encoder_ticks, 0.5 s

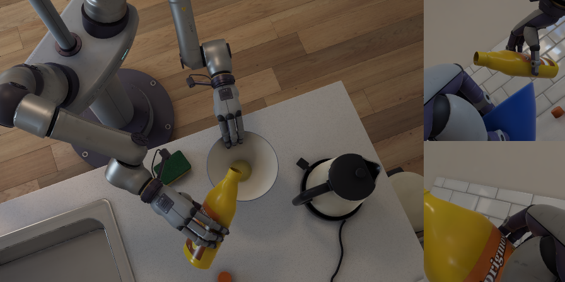R joints -5 24 96 23 -31 -22, 705 -291 1114, 78 10 -61, 61 -30 73, 91, tips 18 -4 137, 27 104 139, 5 103 138, -16 103 134. L joints -21 41 109 -33 -48 0, 634 -75 1033, 56 -57 -60, -38 47 -80, 0, tips 17 -38 136, 23 -56 138, 5 -54 135, -12 -53 134. Camera 756 -375 2246, -13 22 -97, 86 51 0
1986,2325,3135,2313,1692,1792,91,18,-4,137,27,104,139,5,103,138,-16,103,134,1809,2509,3290,1673,1496,2050,0,17,-38,136,23,-56,138,5,-54,135,-12,-53,134

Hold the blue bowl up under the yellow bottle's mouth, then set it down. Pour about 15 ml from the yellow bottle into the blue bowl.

2007,2340,3099,2304,1744,2025,77,18,31,137,26,88,140,5,95,137,-16,98,134,1811,2511,3293,1673,1486,2046,0,18,-68,123,22,-41,132,5,-50,133,-12,-47,131
